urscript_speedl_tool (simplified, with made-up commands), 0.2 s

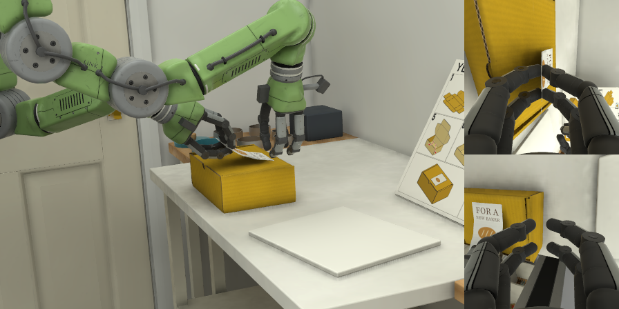R 69 336 1471, -11 95 29, 33 31 -89, 13, tips 19 -14 147, 18 14 147, -18 14 147, -18 -14 147. L -39 349 1577, 70 59 40, 60 -79 11, 0, tips 18 5 145, 18 -6 145, -18 -4 145, -18 6 145. Base. Camera 467, -2 23 97, 100 7 0

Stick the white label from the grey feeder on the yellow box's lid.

right: speedl(in_tool([0.004, 0.005, 0.005, 0.00, 0.00, 0.00]), a=5)
right: rq_move(229)
right: set_thumb([0.000, 0.000, 0.000])
right: set_index([0.000, 0.000, 0.000])
right: set_middle([0.000, 0.000, 0.000])
right: set_ring([0.000, 0.000, 0.000])
left: speedl(in_tool([-0.007, -0.030, 0.006, 0.17, -0.02, 0.04]), a=5)
left: rq_move(255)
left: set_thumb([0.000, 0.000, 0.000])
left: set_index([0.000, 0.000, 0.000])
left: set_middle([0.000, 0.000, 0.000])
left: set_ring([0.000, 0.000, 0.000])
set_base([0.000, 0.000, 0.00])
